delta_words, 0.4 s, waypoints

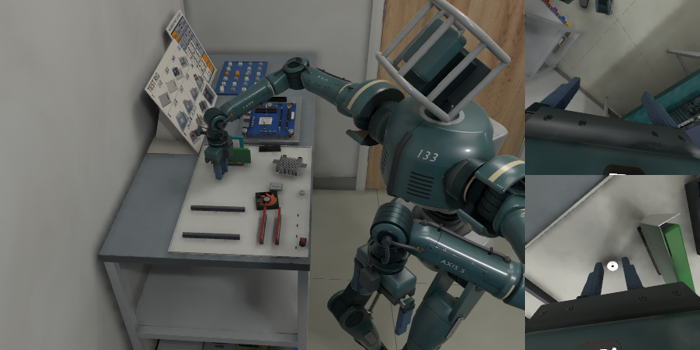R -181 1041 1355, 0 100 0, 41 0 91, 33. L 190 801 612, 0 100 0, 49 0 -87, 110. Base. Camera 1916, -3 62 79, 100 4 0

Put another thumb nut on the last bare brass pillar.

R right 1 down 2 close 33 L right 0
